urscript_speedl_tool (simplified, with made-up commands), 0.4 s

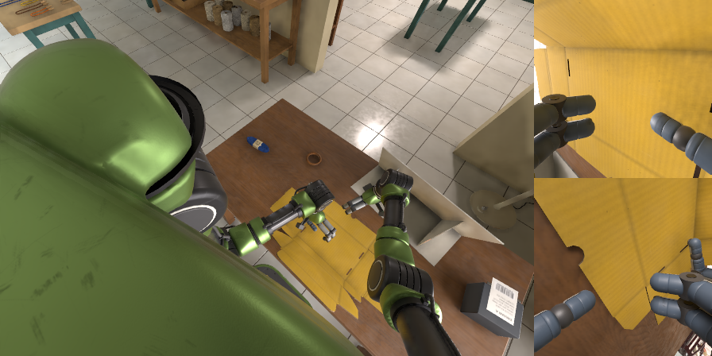R 326 856 325, -61 77 -17, -67 -62 -41, 47, tips 0 -33 130, 12 31 131, -12 31 131. L 208 854 223, 38 79 -48, -52 61 60, 47, tips 0 33 129, 12 -31 131, -12 -32 130. Base. Camera 1680, 0 88 48, 100 0 0

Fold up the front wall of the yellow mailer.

right: speedl(in_tool([0.004, -0.028, 0.032, 0.00, 0.00, 0.00]), a=5)
right: rq_move(161)
right: set_thumb([0.000, 0.000, 0.000])
right: set_index([0.000, 0.000, 0.000])
right: set_middle([0.000, 0.000, 0.000])
left: speedl(in_tool([-0.003, 0.022, 0.027, 0.00, 0.00, 0.00]), a=5)
left: rq_move(161)
left: set_thumb([0.000, 0.000, 0.000])
left: set_index([0.000, 0.000, 0.000])
left: set_middle([0.000, 0.000, 0.000])
set_base([0.000, 0.000, 0.000])
